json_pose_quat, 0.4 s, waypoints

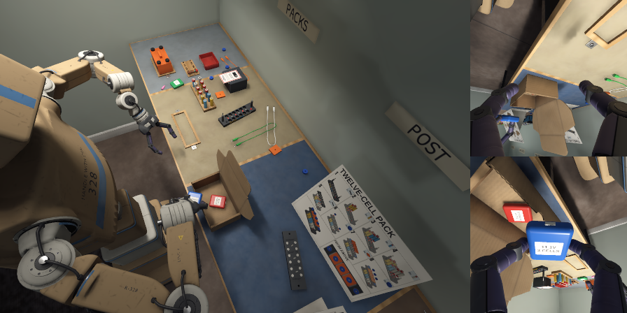R 344 -156 1000, 27 39 -88, -81 59 1, 51, tips 0 -34 146, 0 34 146. L 338 149 990, 33 -50 -80, 83 55 0, 84, tips 0 51 146, 0 -50 147. Base. Camera 330 -486 1869, 25 44 -86, 89 -45 3
{"right": {"position": [0.344, -0.156, 1.000], "rotation": [0.217, -0.438, 0.865, 0.117], "gripper": 0.051, "thumb": [0.000, -0.034, 0.146], "index": [0.000, 0.034, 0.146]}, "left": {"position": [0.338, 0.149, 0.990], "rotation": [0.278, 0.448, 0.836, -0.151], "gripper": 0.084, "thumb": [0.000, 0.051, 0.146], "index": [0.000, -0.050, 0.147]}, "base": [0.000, 0.000, 0.000]}

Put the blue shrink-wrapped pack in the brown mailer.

{"right": {"position": [0.405, -0.150, 0.979], "rotation": [0.183, -0.311, 0.930, 0.066], "gripper": 0.035, "thumb": [0.000, -0.015, 0.142], "index": [0.000, 0.008, 0.140]}, "left": {"position": [0.339, 0.150, 0.990], "rotation": [0.281, 0.444, 0.838, -0.149]}}
